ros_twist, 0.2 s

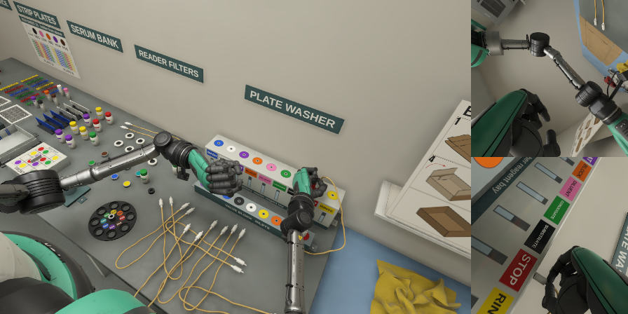R 677 -301 157, 85 -51 -14, 52 86 -1, 0, tips 16 39 107, 19 53 109, 7 45 63, -10 43 55, -22 42 51. L 460 -141 280, 54 -84 10, 84 54 0, 6, tips 17 -32 106, 18 -62 108, 6 -44 74, -10 -40 66, -21 -39 59. Base. Camera 77 -306 754, 63 32 -70, 51 -86 7

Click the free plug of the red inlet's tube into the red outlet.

right_twist: {linear: {x: 0.000, y: 0.000, z: 0.000}, angular: {x: 0.00, y: 0.00, z: 0.00}}
right_gripper: {position: 0.000}
right_thumb: {thumb_x: 0.000, thumb_y: 0.000, thumb_z: 0.000}
right_index: {index_x: 0.000, index_y: 0.000, index_z: 0.000}
right_middle: {middle_x: 0.000, middle_y: 0.000, middle_z: 0.000}
right_ring: {ring_x: 0.000, ring_y: 0.000, ring_z: 0.000}
right_little: {little_x: 0.000, little_y: 0.000, little_z: 0.000}
left_twist: {linear: {x: 0.000, y: 0.000, z: 0.000}, angular: {x: 0.00, y: 0.00, z: 0.00}}
left_gripper: {position: 0.006}
left_thumb: {thumb_x: 0.000, thumb_y: 0.000, thumb_z: 0.000}
left_index: {index_x: 0.000, index_y: 0.000, index_z: 0.000}
left_middle: {middle_x: 0.000, middle_y: 0.000, middle_z: 0.000}
left_ring: {ring_x: 0.000, ring_y: 0.000, ring_z: 0.000}
left_little: {little_x: 0.000, little_y: 0.000, little_z: 0.000}
cmd_vel: {linear: {x: 0.000, y: 0.000}, angular: {z: 0.00}}
